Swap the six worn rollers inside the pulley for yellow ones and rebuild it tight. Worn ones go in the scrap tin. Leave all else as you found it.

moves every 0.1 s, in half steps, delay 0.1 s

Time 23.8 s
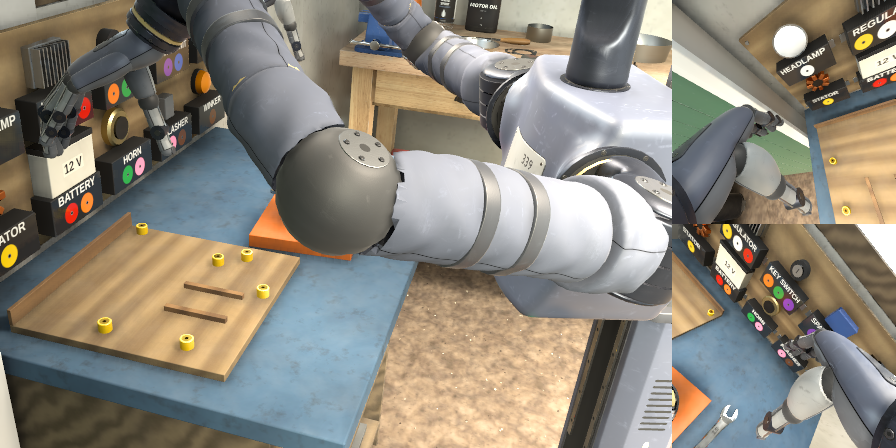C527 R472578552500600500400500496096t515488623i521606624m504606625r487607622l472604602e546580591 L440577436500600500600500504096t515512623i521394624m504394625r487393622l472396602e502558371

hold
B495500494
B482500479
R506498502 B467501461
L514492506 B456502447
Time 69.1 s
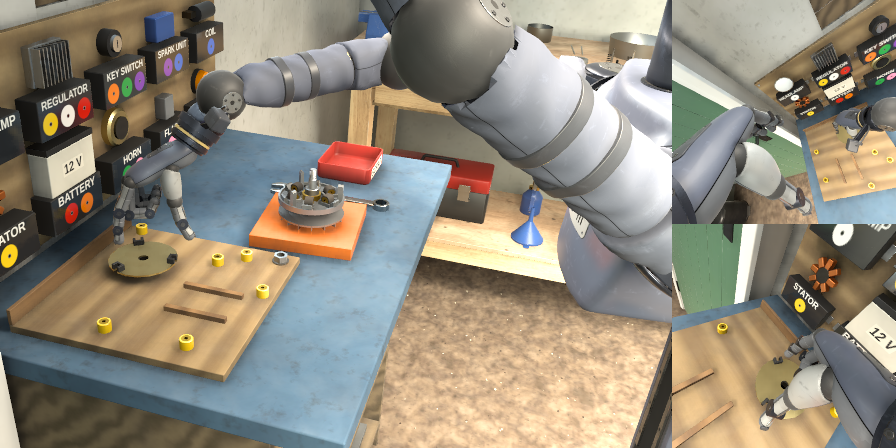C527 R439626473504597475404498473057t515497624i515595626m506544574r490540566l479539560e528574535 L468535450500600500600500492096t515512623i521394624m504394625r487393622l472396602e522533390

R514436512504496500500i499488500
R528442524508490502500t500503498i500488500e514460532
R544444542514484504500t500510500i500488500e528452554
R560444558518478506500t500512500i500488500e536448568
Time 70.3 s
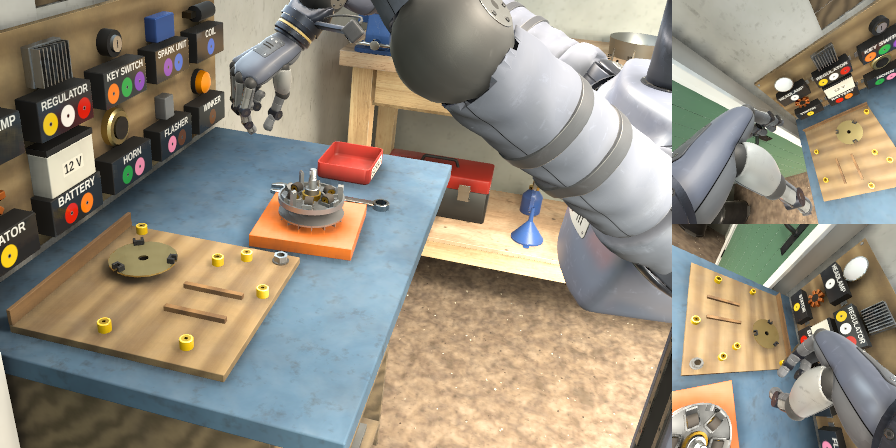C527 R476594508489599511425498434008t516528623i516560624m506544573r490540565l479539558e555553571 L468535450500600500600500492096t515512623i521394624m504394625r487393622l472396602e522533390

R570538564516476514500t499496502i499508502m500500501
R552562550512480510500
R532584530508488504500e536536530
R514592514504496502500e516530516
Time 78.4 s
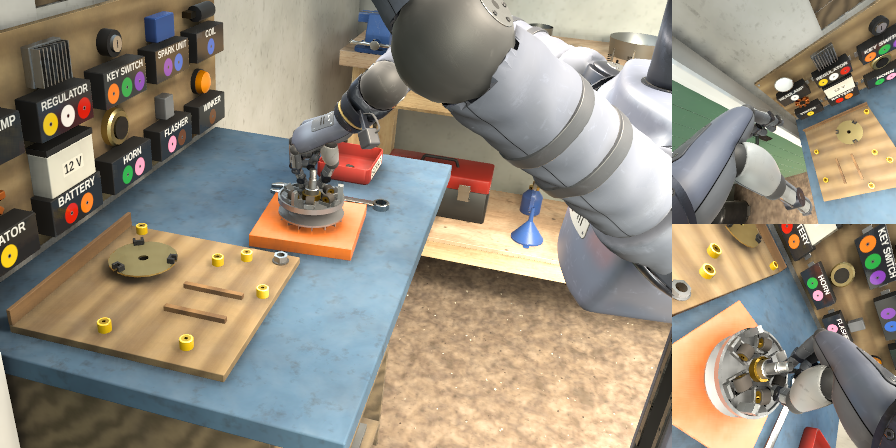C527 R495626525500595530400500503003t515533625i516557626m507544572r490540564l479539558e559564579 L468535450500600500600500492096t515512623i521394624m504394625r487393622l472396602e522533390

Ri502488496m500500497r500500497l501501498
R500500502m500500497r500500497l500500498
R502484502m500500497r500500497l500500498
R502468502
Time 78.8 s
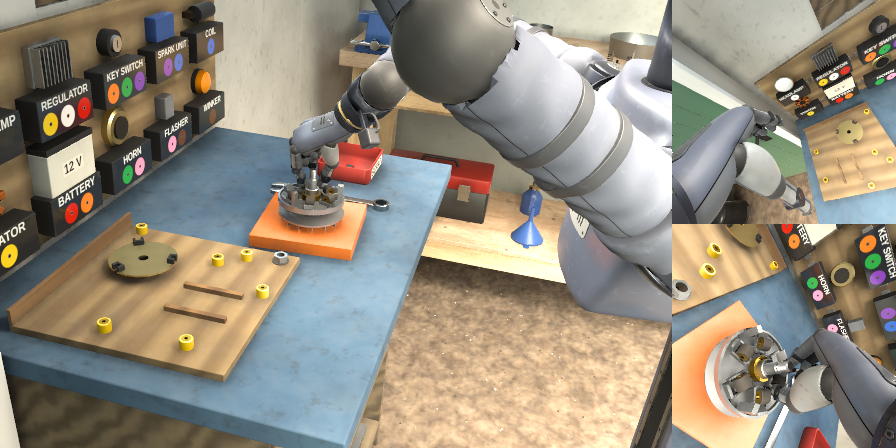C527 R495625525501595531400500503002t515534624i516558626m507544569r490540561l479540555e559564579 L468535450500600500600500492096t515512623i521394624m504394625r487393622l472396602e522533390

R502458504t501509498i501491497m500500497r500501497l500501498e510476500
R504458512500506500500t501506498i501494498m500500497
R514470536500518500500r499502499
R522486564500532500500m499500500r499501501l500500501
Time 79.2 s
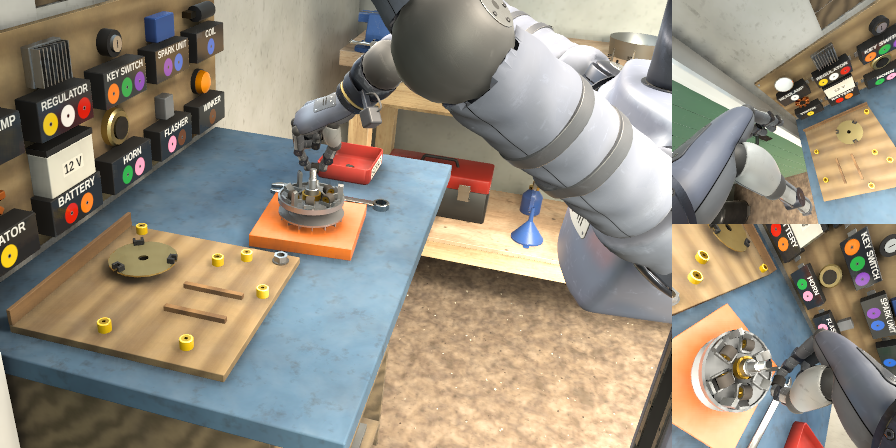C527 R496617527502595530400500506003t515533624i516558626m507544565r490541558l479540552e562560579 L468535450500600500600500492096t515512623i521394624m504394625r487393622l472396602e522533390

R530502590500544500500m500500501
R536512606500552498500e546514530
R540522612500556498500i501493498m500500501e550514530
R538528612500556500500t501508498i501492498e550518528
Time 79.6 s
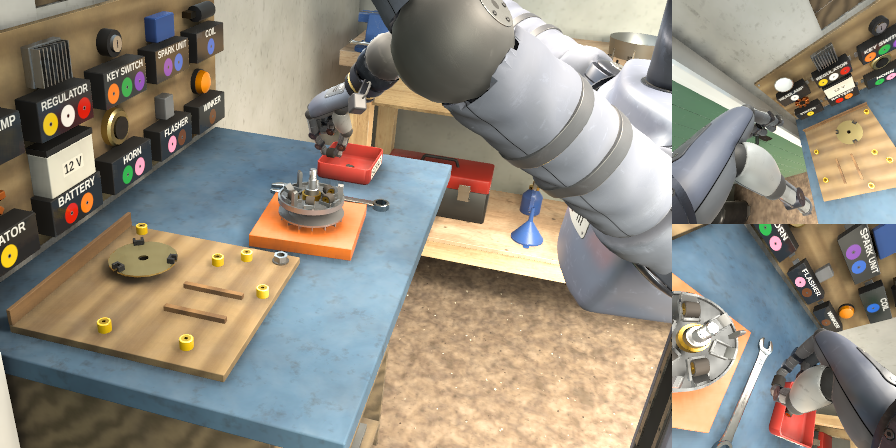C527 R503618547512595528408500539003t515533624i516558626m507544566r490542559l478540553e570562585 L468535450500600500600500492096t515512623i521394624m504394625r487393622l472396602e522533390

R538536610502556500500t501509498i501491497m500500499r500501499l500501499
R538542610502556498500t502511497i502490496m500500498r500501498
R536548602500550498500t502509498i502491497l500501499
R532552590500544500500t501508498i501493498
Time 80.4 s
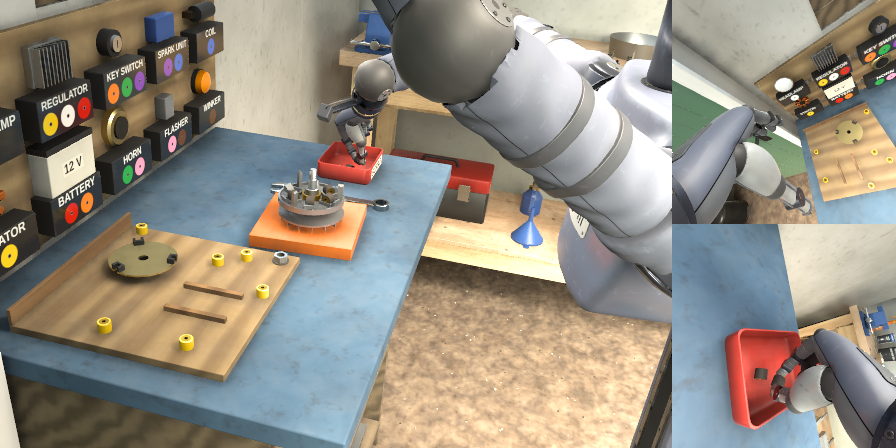C527 R517637584527595515451501587003t515533624i516558626m507544564r490543557l478542552e586572593 L468535450500600500600500492096t515512623i521394624m504394625r487393622l472396602e523533390

R502518504i500494498
hold
Rt501507498i501493498l500500501
Rt501507499i501494499
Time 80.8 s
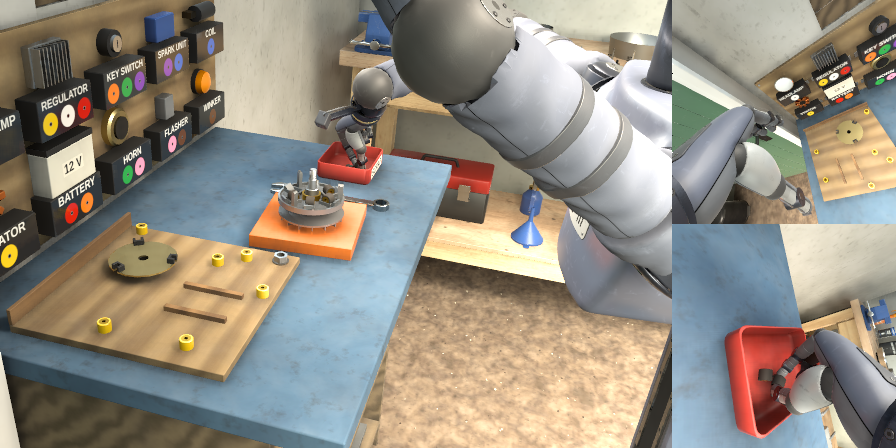C527 R517641585527595514453501588003t515533624i516558626m507544566r490541559l478541553e585573593 L468535450500600500600500492096t515512623i521394624m504394625r487393622l472396602e523533390

Rt501505499i501495499
R500502500500498500500t500502500i500498500
Rt500499500i500501500l500500499
R502500500t500498499i499502499
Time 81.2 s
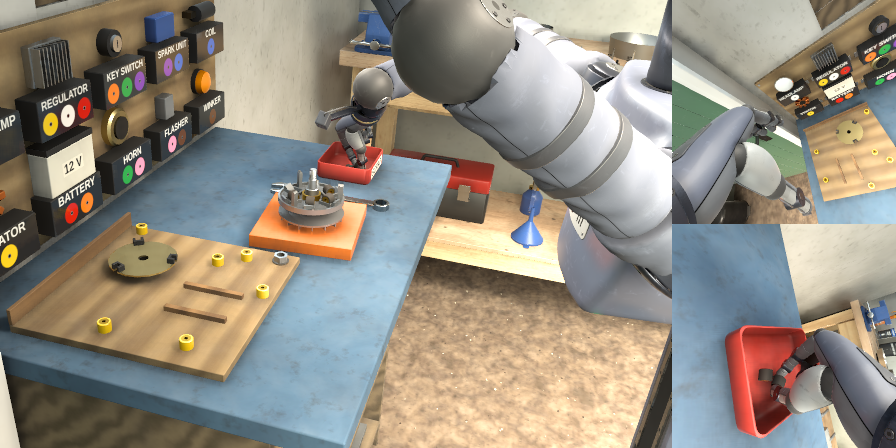C527 R517641585527595514452501588004t515532625i516558626m507544566r490542559l478541554e585573593 L468535450500600500600500492096t515512623i521394624m504394625r487393622l472396602e523533390

R502496500t500497499i499503499
R500480498500502500500t500496500i499505500
R496462490t500494500i499508500m500499503r500500502l501499502
R490452462t500497500m500499505l501498503
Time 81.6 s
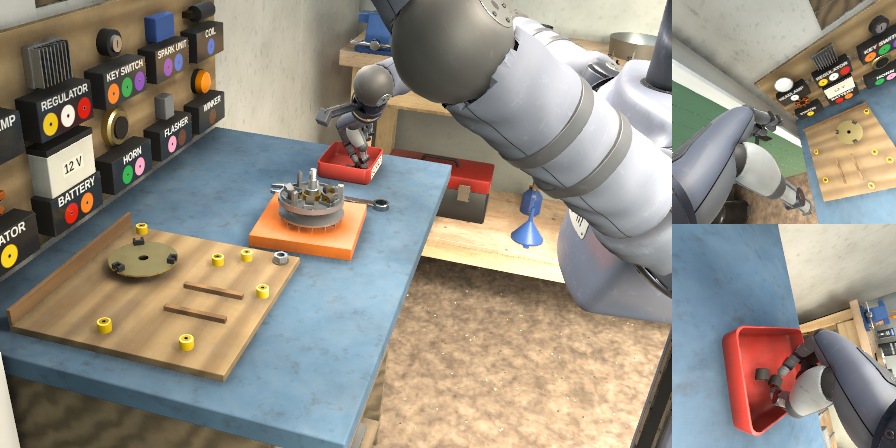C527 R517638585527595514453501588010t515528624i515562626m507544566r490541559l478541553e586573593 L468535450500600500600500492096t515512623i521394624m504394625r487393622l472396602e523534390

R482450434i500504500m500500505l500500502
R476452406m499500504r500500502l500500502
R472454390e418468460
R470458382m500500502r500500502l501500502e412448446
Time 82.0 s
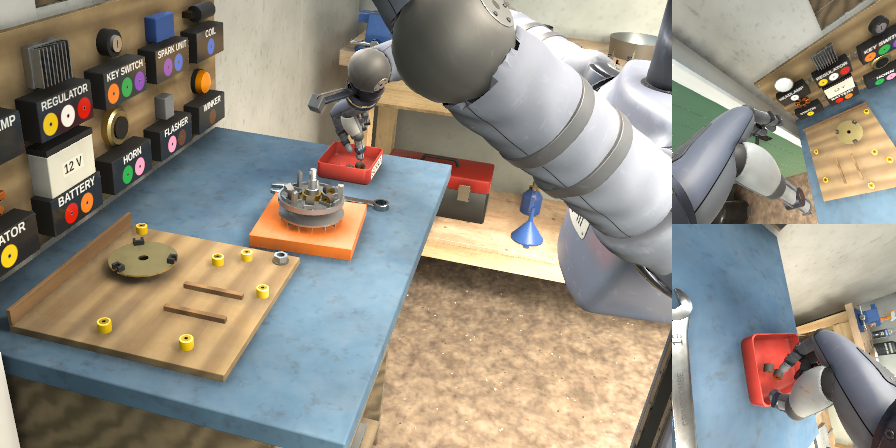C527 R514629572527595514452501588014t515526624i515568626m506543572r490541562l478540556e578569590 L468535450500600500600500492096t515512623i521394624m504394625r487393622l472396602e523533390

R470462380r500500502e412428430
R470466380r500500502l500500502e416420416
R470470380500498500500e422426406
R472478384r500499501l500500501e430442404
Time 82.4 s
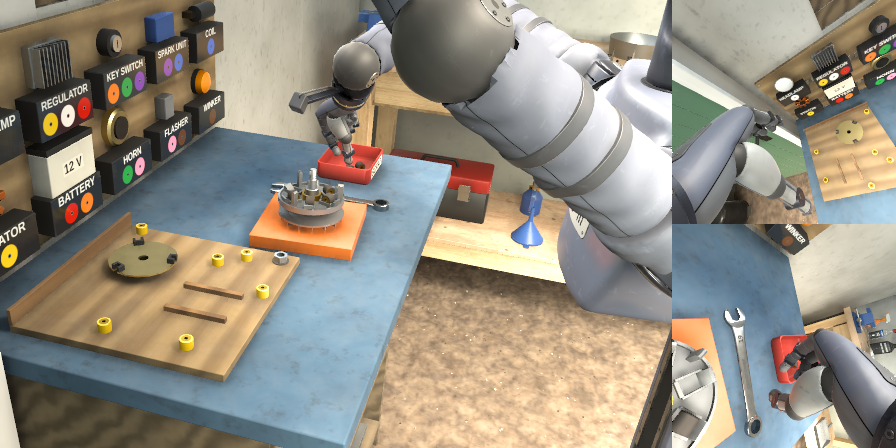C527 R506620544527595514452500588014t515526624i515568626m507543574r490541564l478539558e559555576 L468535450500600500600500492096t515512623i521394624m504394625r487393622l472396602e523533390

R474488394500500500500r500499501e438466410
R480502418e454480426
R488512446e470486444
R494510476e486490470
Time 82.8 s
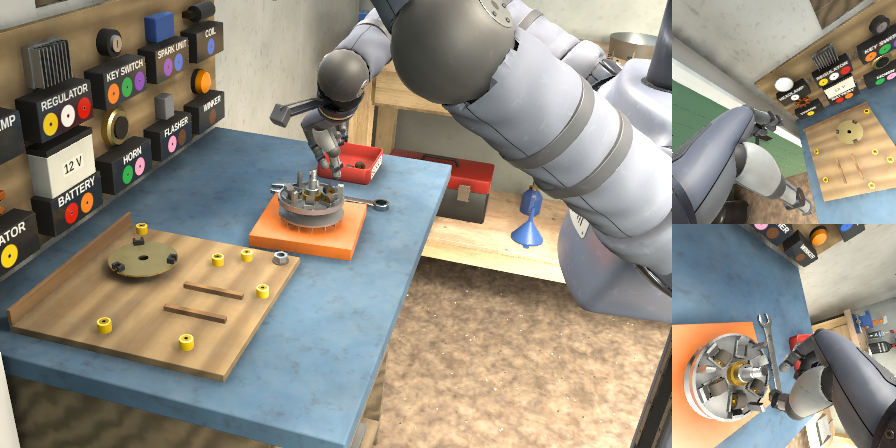C527 R502618525527595515452500588014t515526624i515568626m507543574r490540565l478540559e546546557 L468535450500600500600500492096t515512623i521394624m504394625r487393622l472396602e522533390

R498504494
hold
hold
R500520500500502498500t500503501i500495500
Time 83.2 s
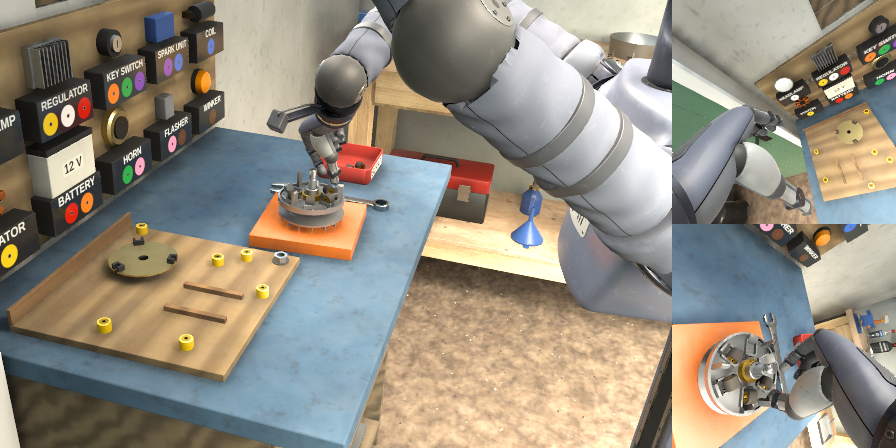C527 R501620522527595515452500588014t515526624i515568626m507543574r490540565l478540559e544545553 L468535450500600500600500492096t515512623i521394624m504394625r487393622l472396602e522533390

R500538500500506498500t500504501i500494500
R500534500t500504501i500494500
R500518500t500505500i501494500
R502506500t500506500i501494500
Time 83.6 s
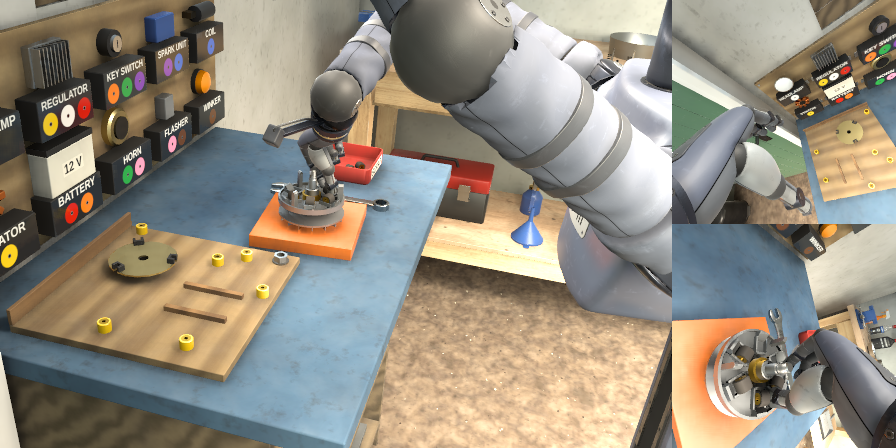C527 R501625521528595514454500589008t515530625i515562626m507543574r490540565l478540559e542548553 L468535450500600500600500492096t515512623i521394624m504394625r487393622l472396602e522533390

R504502502t500502500i501494500
Rt500503499i500496499
Rt501508497i501492497m500500499r500500499
Rt501509497m500500497r500500497l501500498
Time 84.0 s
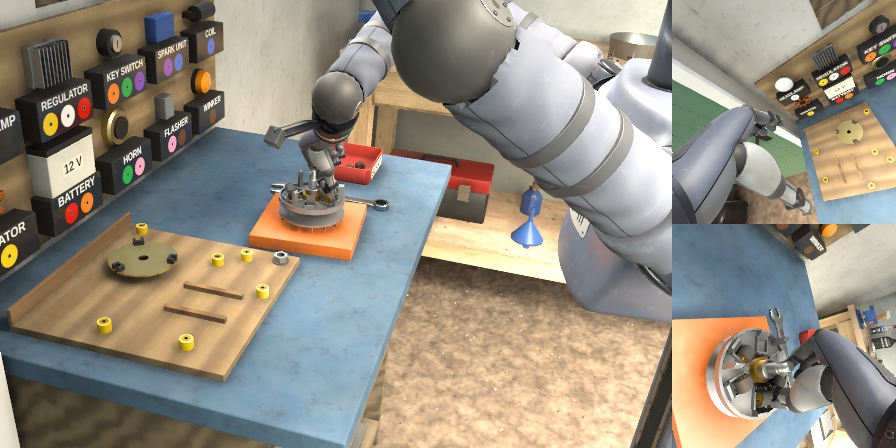C527 R501626522528595514454500589004t515532625i516558626m507543574r490540565l478540559e542549553 L468535450500600500600500492096t515512623i521394624m504394625r487393622l472396602e522533390

Rt501511497i501491497
Rt501511497i502490497m500500497r500500497l501500497
Rt501512497i502489496m500500497r500500497
R498502502500490500500t501513497i502487496m500500497l500500498
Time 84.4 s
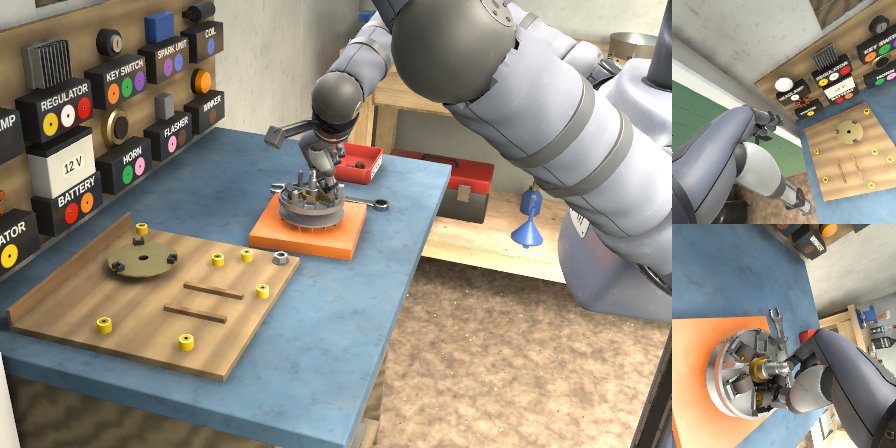C527 R501626522528595514454500589002t515533624i516558626m507544570r490540562l479540556e542549553 L468535450500600500600500492096t515512623i521394624m504394625r487393622l472396602e522533390

R498502504500476500500t501513496m500500497r500500497l500500498
R496502508500460500500
R492502510500448500500m500500497r500501497l501501498e524490528
R490500510500440502500e532488536
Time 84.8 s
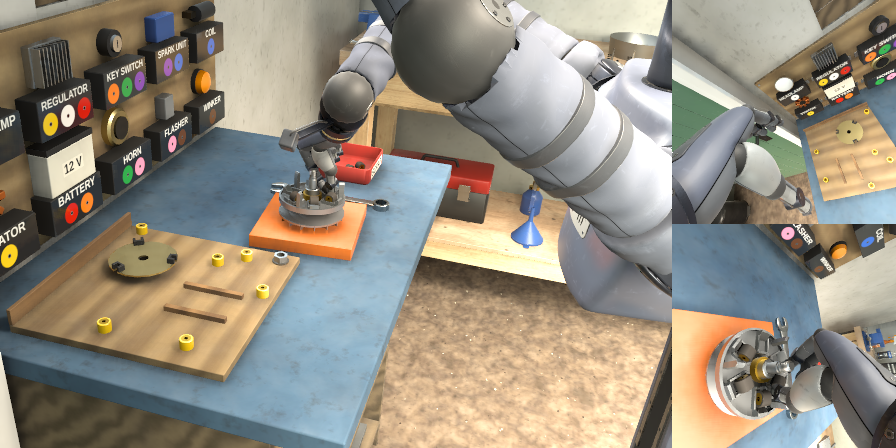C527 R500626523525595520437501577002t514533625i516557626m507544567r490540559l479540554e544548556 L468535450500600500600500492096t515512623i521394624m504394625r487393622l472396602e522533390

R490500508498434502500t502513496m500500497l500501498e536494542
R488502508498432500500e540500548
R486502508500432500500m500501498r499501499e542504550
R486500504500432500500e542510550
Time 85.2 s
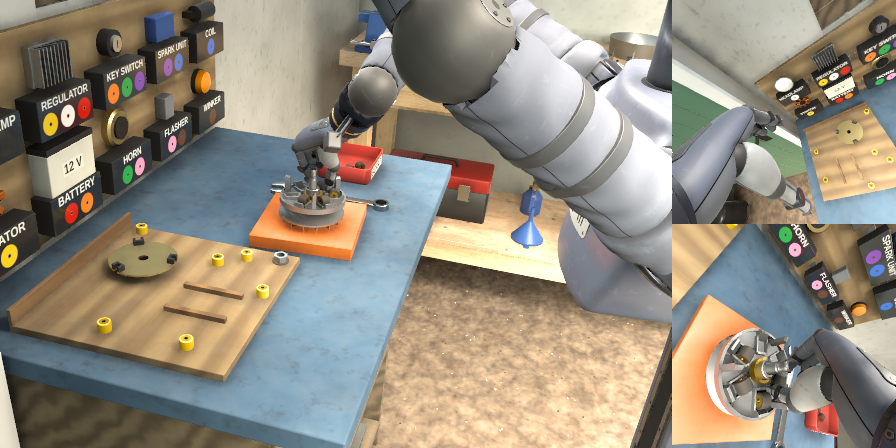C527 R498626525513595528408501540002t514533625i516557626m507544564r490541557l478541552e551546564 L468535450500600500600500492096t515512623i521394624m504394625r487393622l472396602e522533390

R486502502500432500500e544512550
R486502502498432502500r500501499l500501499e546520548
R486502500498434502500e546538554
R486502498498434500500e542540548
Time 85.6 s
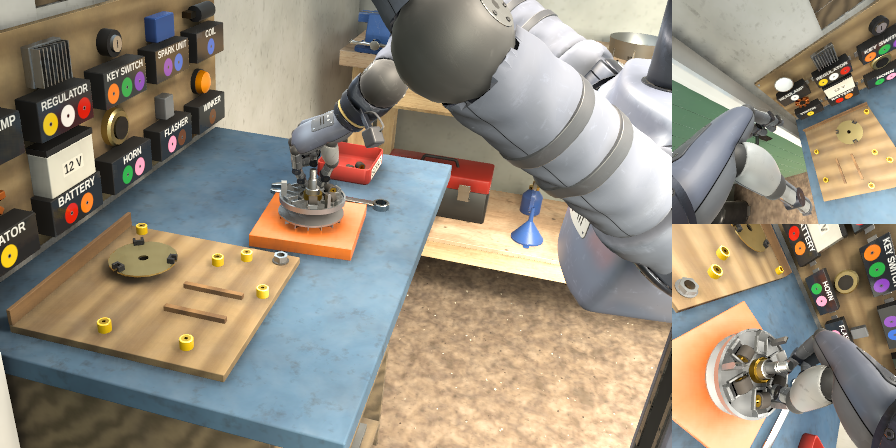C527 R494626525497595531400500490002t514533625i516557626m507545563r490542556l478542551e561549574 L468535450500600500600500492096t515512623i521394624m504394625r487393622l472396602e522533390

R486502496500434500500
R486502494500432500500
R488502494498432500500e526530524
R488502492498434500500e520526520
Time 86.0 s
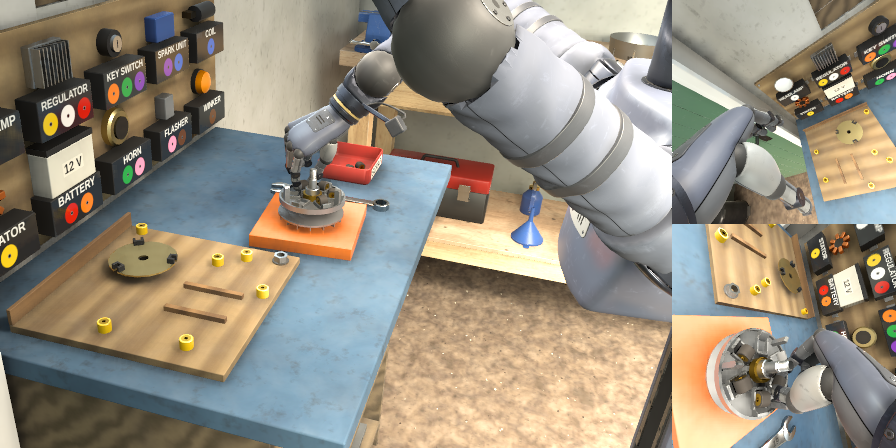C527 R491626524483595526417501444002t515533625i516557626m507545563r490542556l478542551e568555582 L468535450500600500600500492096t515512623i521394624m504394625r487393622l472396602e522533390

R490502492498438500500e508520510
R492502492500446500500
R494502492500454500500
R494502492498466500500
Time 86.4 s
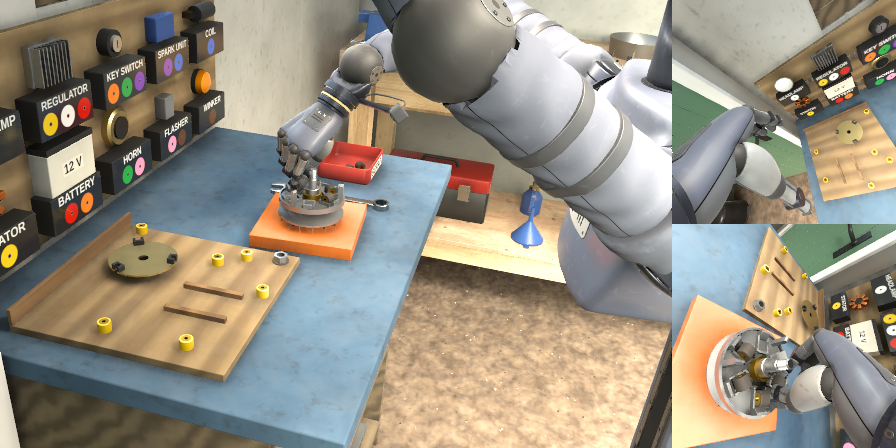C527 R489626522474595516448500415002t515533625i516557626m507545563r490542556l478542551e571559585 L468535450500600500600500492096t515512623i521394624m504394625r487393622l472396602e522533390

R496498496498476500500
R500486498500486500500
R502468502t502511497i502490496r500501500
R504444512500496500500t501507498i501493497
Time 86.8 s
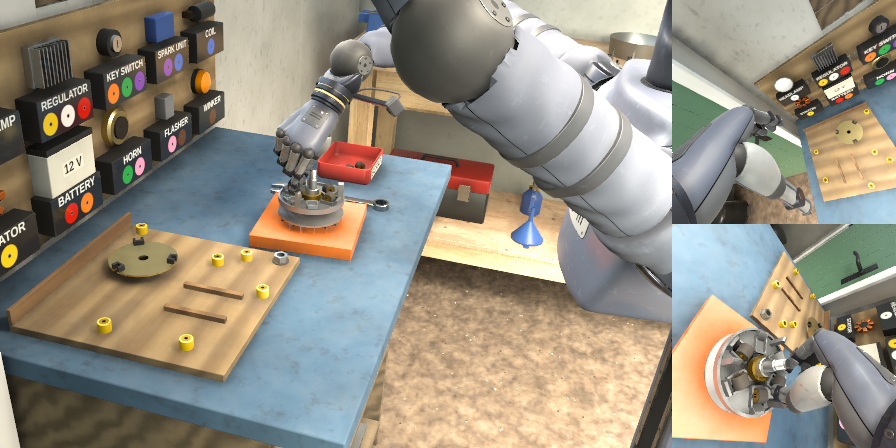C527 R488624521472595511461500408002t515533625i516557626m507545563r490542556l478542551e570563586 L468535450500600500600500492096t515512623i521394624m504394625r487393622l472396602e522533390

R510432530500494500500i501494498m500500501r500500501l501499501e528486510
R518440562500486500500m500499502r500499502l501499502e544498520
R528462590500478500500m500499503r500499503l501499502e556518528
R534492610500474498500i501492498
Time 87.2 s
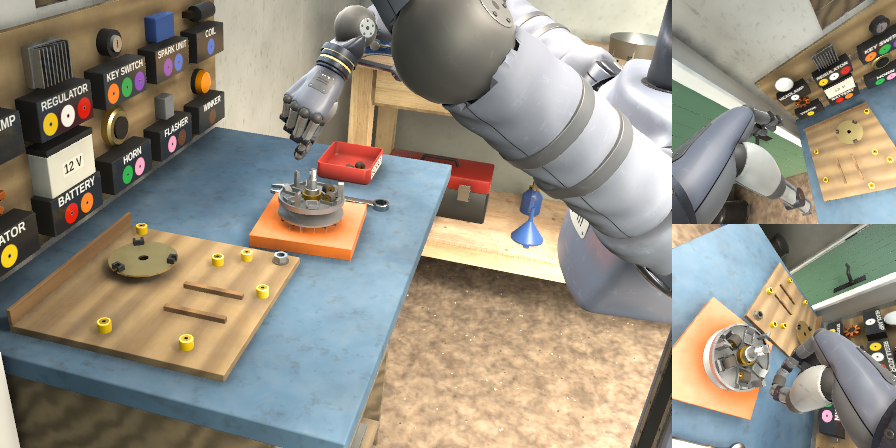C527 R491611530471595509468500405003t515533624i516558626m507544564r490542557l479541552e576561588 L468535450500600500600500492096t515512623i521394624m504394625r487393622l472396602e522533390

R536516616500474498500t501508498i501491497
R534534616500472500500t501509498i501490497m500501499r500500499
R534546614502472500500t501510497i502489496m500501498r500501498l500501499
R534556610502474500500t501512497i502488496m500501498e524520508
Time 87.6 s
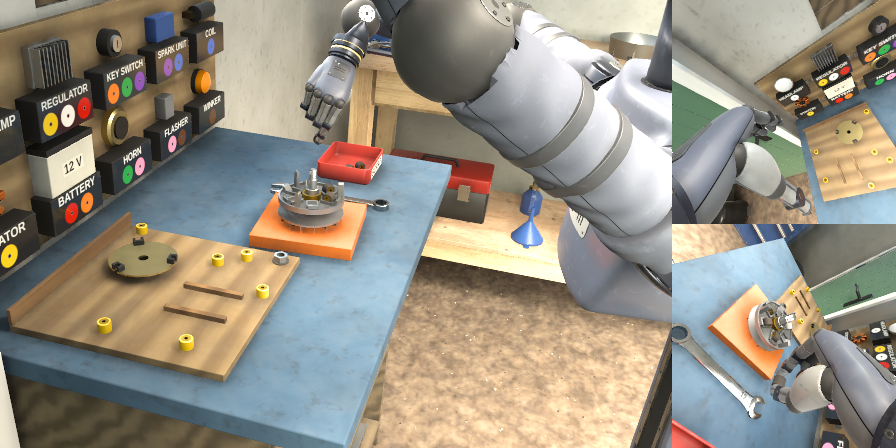C527 R498615554469595503488499401003t515533625i516558626m507544565r490542558l479541553e588569594 L468535450500600500600500492096t515512623i521394624m504394625r487393622l472396602e522533390

R532562604500476500500t501513496i502487495m500500498r500501498l500501499
R528562594500478500500t502511497i502489496l500500499
R524562582502480500500t502512497i502488496
R518558562502484500500t502511497i502490497
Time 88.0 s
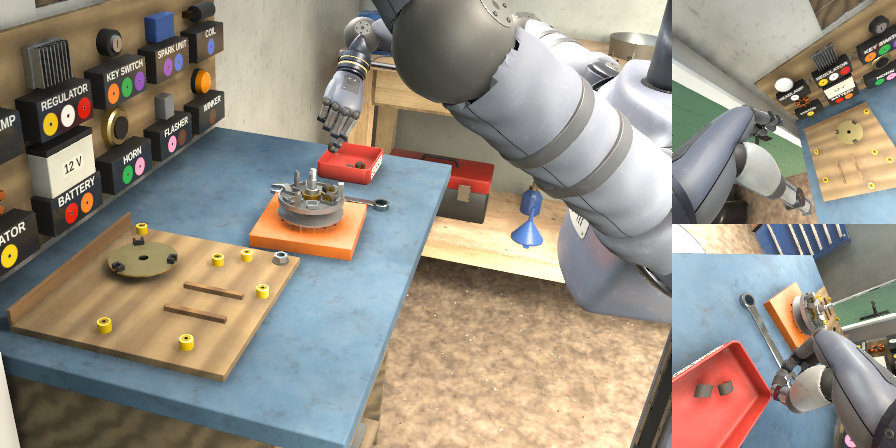C527 R505628576469595497505499400003t515533625i516557626m507545563r490543556l478542551e592574595 L468535450500600500600500492096t515512623i521394624m504394625r487393622l472396602e523533390

R514554542502488498500t501510497i501491497
R508544522t501509498i501491497
R502532506t501506498i501494498m500500501r500500501l501500501
R500516500m500500502r500499502
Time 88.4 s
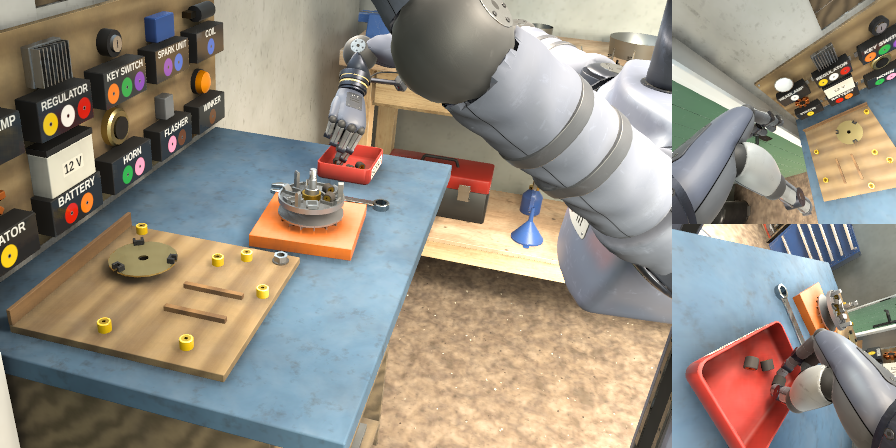C527 R508639583470595496512499401003t515533625i516558626m507545563r490543556l478542551e590578595 L468535450500600500600500492096t515512623i521394624m504394625r487393622l472396602e523533390

Rm500500503l501499502
R500500500
hold
Rt500505499i500495498r500500501
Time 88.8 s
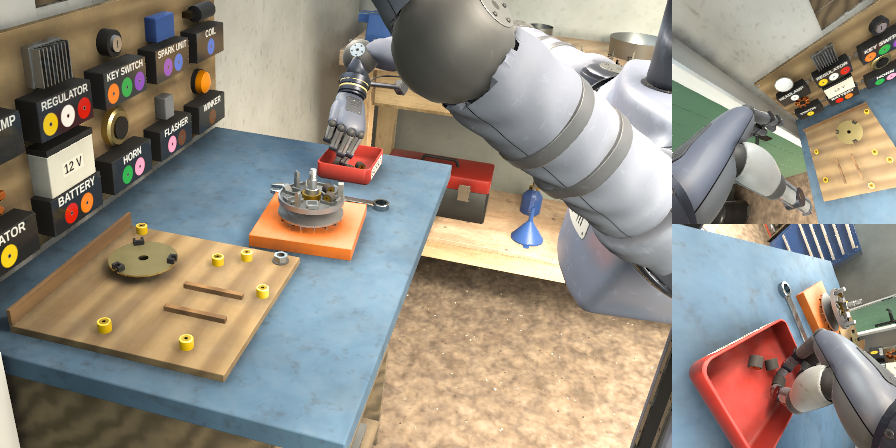C527 R508640583470595496512500401003t515533624i516558626m507545566r490542558l479541553e590578595 L468535450500600500600500492096t515512623i521394624m504394625r487393622l472396602e523533390

R500500500500498500500t500502500i500498500r499500500
Rt500499500i500501500m500500499r500500499
R500498500t500498500i500502500r500500499
R500494498500502500500t500497500i500503500
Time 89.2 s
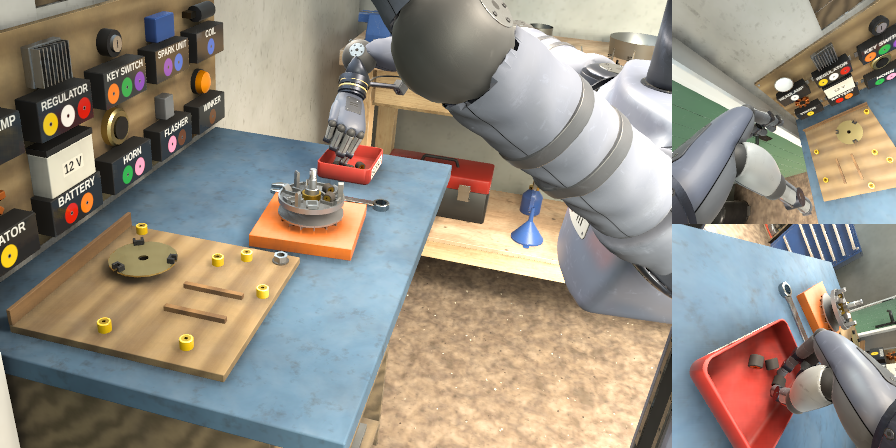C527 R508640584470595496513500401005t515532625i516559626m507545566r490542558l479540553e590578595 L468535450500600500600500492096t515512623i521394624m504394625r487393622l472396602e523533390

R500478498t501496500i500504500
R500460498500502502500t500495500i499508500m500500502r500499503l500500502e506486502
R498454488500508502500r500499505l500498503e514480502
R496456474500518500500m500498505r500500504l501498503e522486504
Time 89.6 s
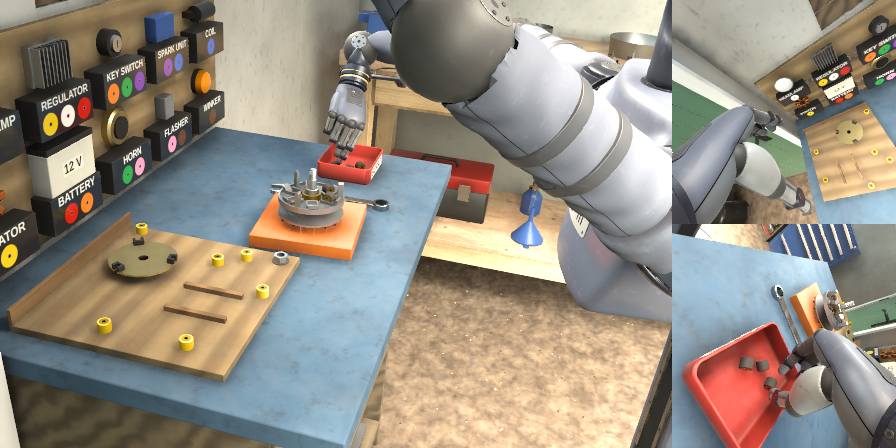C527 R507635583469595496511500401013t515527625i515565626m507545566r490541560l479540554e591577595 L468535450500600500600500492096t515512623i521394624m504394625r487393622l472396602e522533390

R490458452500536498500m499498505r500500503l501499503
R486460434500550500500m499500502l500500502
R484464420500560500500m500500502r500500502
R482466414500564500500m500500502l500500501
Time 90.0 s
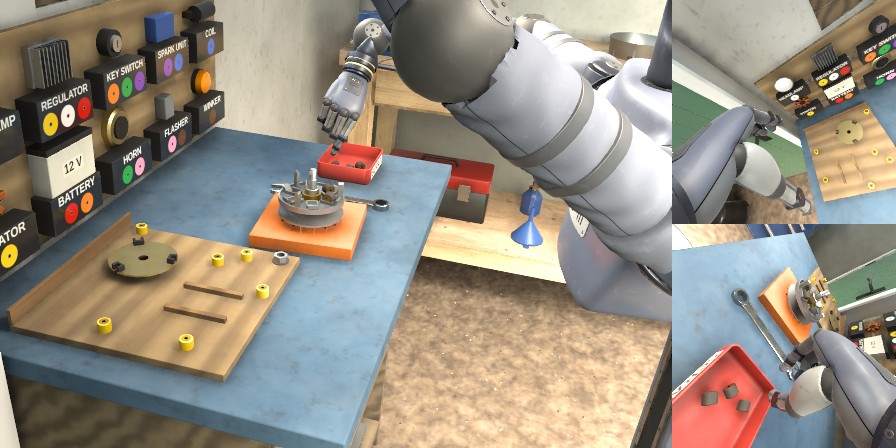C527 R505626572470595506482500402015t515526625i515568626m506543571r490541564l479539558e597575596 L468535450500600500600500492096t515512623i521394624m504394625r487393622l472396602e522533390

R482470416500562500500m500500502r500499501l500500501
R482476420498560502500m500500502r500499501l500500501
R482480424498558502500m500501502e476478494
R482482426498556500500e460466490
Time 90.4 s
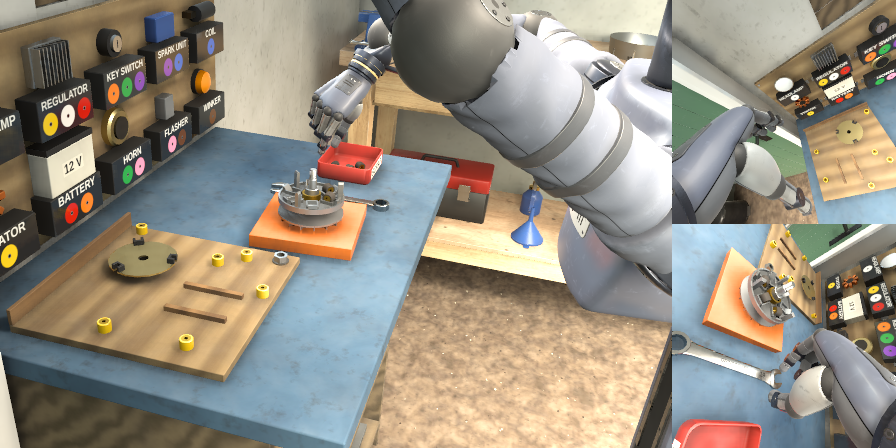C527 R502621557474595517445501416015t515525625i515568626m506543573r490540565l478539559e599573596 L468535450500600500600500492096t515512623i521394624m504394625r487393622l472396602e522533390

R482484426500556500500
R482486424500558500500e428470480
R482488424500560502500e412472470
R480494424498560502500e402470460
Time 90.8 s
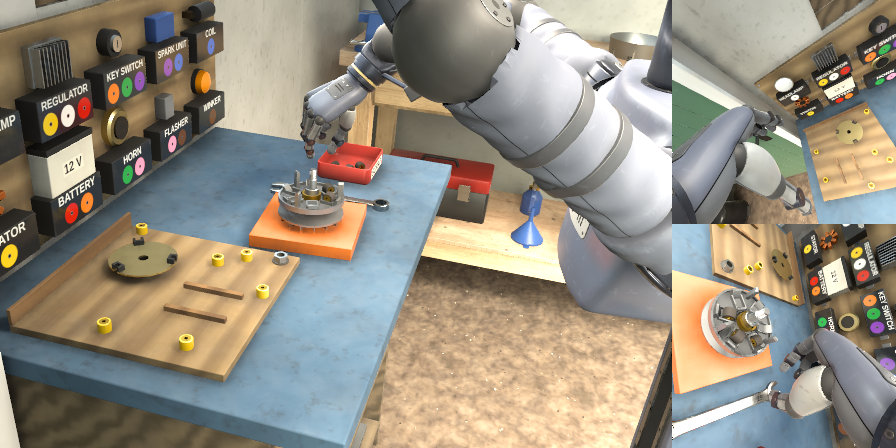C527 R498617539485595527414501450015t515525625i515568626m506544574r490540566l478539559e588566593 L468535450500600500600500492096t515512623i521394624m504394625r487393622l472396602e523533390

R480500428498556502500
R484510444500544500500
R490516462500530500500
R496512482500516500500
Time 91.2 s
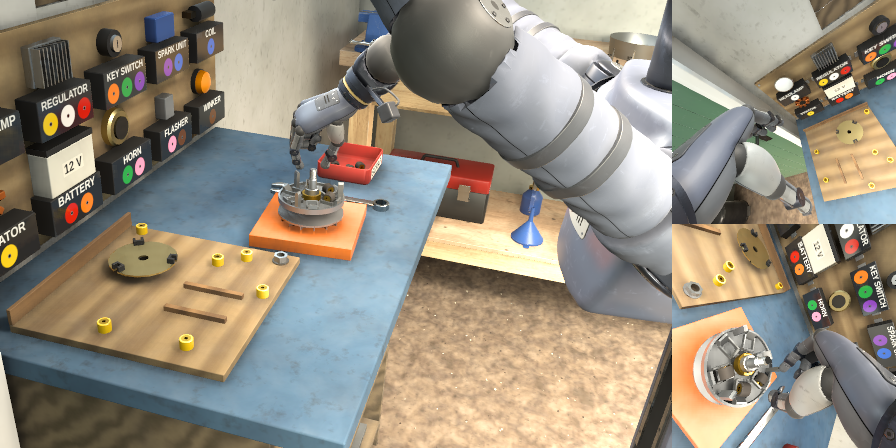C527 R494618526495595531401500483015t515525625i515568626m506544574r490540566l478539559e568560583 L468535450500600500600500492096t515512623i521394624m504394625r487393622l472396602e523533390

hold
hold
hold
R498522502498498500500t500506500i500493500
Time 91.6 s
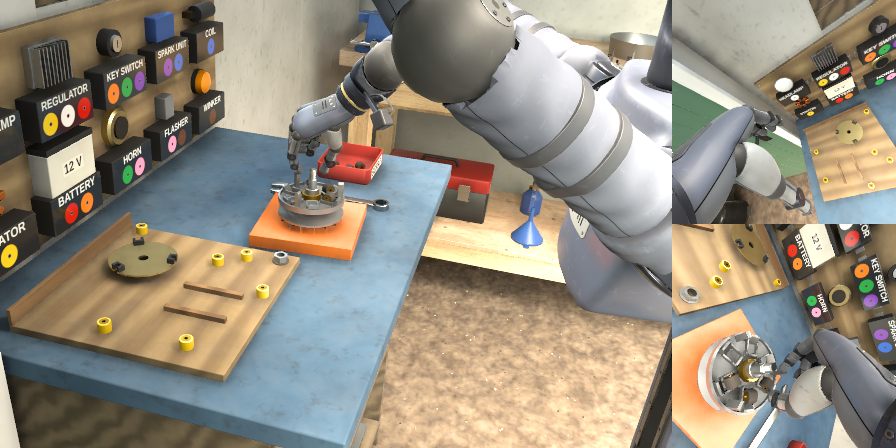C527 R494619525496595531401500488015t515525625i515568626m506544574r490540566l478539559e563560581 L468535450500600500600500492096t515512623i521394624m504394625r487393622l472396602e523533390

R498542502
R498538504t500506499i501492499
R500520502t500506499i501492499
Rt500503500
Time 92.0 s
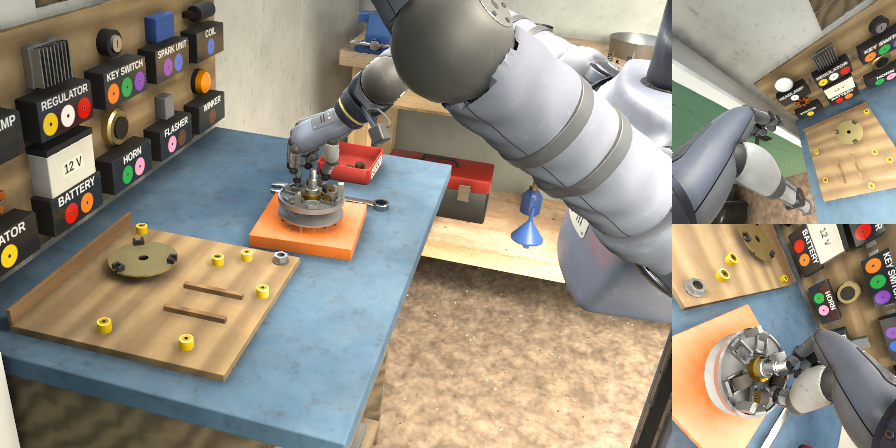C527 R494625525496595530401500487006t515531625i515561626m506544574r490540566l478539559e563563581 L468535450500600500600500492096t515512623i521394624m504394625r487393622l472396602e523533390

R500502500t501500500i500499500
Rt501504499i501495498m500500499r500500499
Rt501509497i501491497m500500497r500500497l501501498
Rt502511496i502490496
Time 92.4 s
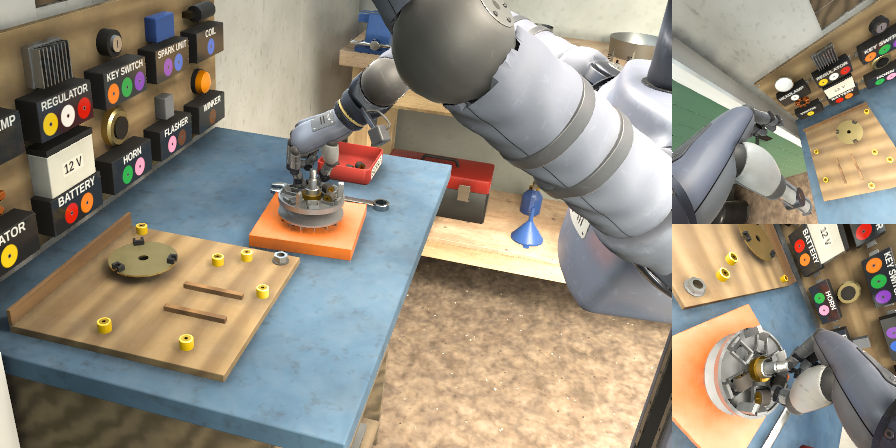C527 R494626525496595530401500487004t515532624i516558625m506544574r490540565l478539559e563564581 L468535450500600500600500492096t515512623i521394624m504394625r487393622l472396602e522533390

Rm500500497r500500497l501501497
Rt501511497i502489496m500500497r500500497
R500498500m500500497l500500498
R502486500m500500497r500500497l500500498
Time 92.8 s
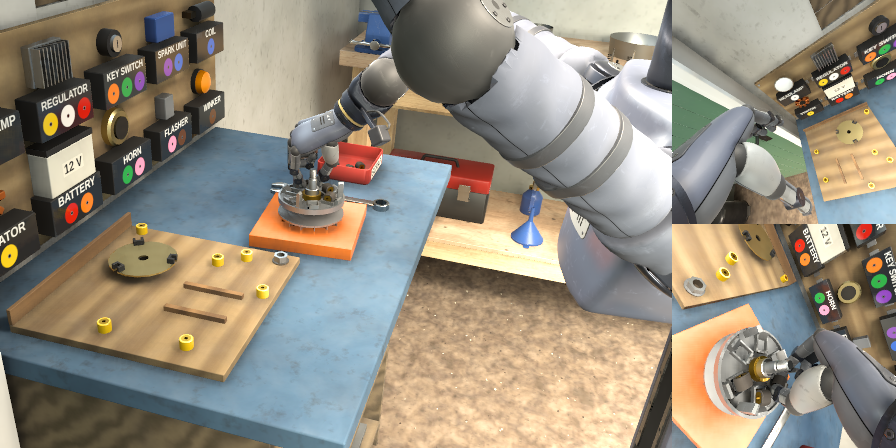C527 R494626525496595530401500487002t515533624i516558625m507544570r491540561l479540556e563564581 L468535450500600500600500492096t515512623i521394624m504394625r487393622l472396602e522533390

R500470502
R502460504t501507498i501493498m500500497r500501497l500501498e510478500
R504458510500504500500t501504499i500496499m500500497l500501498
R512470530500514500500m500500498r499502499l500501499
